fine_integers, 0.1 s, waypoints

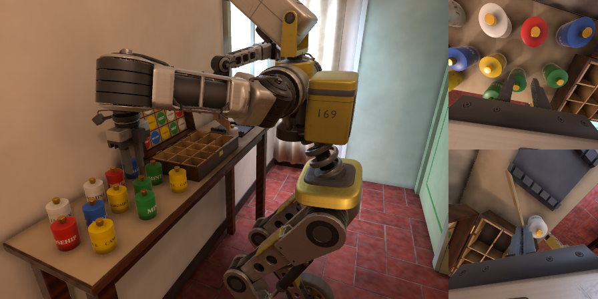R 372 -214 110, 2 -1 -100, -67 -74 0, 3. L 406 277 96, 0 0 -100, -1 -100 0, 34. Base. Camera -134 808 436, 41 -83 -39, -90 -43 -3
37250,-21371,11001,29255,-11282,383,304,40645,27707,9576,31404,-148,33,3390,0,0,0

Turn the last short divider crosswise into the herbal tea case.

36789,-17792,11316,30366,-7944,413,4,40636,27707,9570,31410,2,5,3390,11,-8,-3
